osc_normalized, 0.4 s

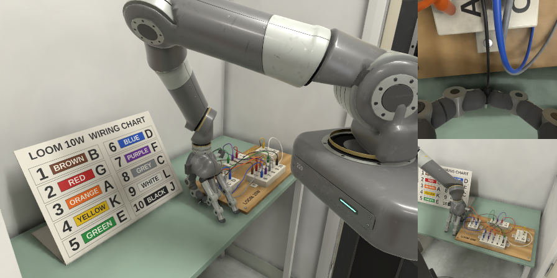R 248 -404 9, -2 3 -100, -46 89 3, 1, tips 0 -14 157, 30 113 167, 0 11 159, -30 112 167. Base. Camera 464 377 562, -27 -88 -38, -96 29 1

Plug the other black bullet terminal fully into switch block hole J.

[-0.035, -0.029, 0.240, 0.000, 0.000, 0.000, 1.00, 0.000, 0.000, 0.000, 0.000, -0.064, 0.037, 0.000, 0.000, 0.000, 0.000, -0.063, 0.036, 0.000, 0.000, 0.000]
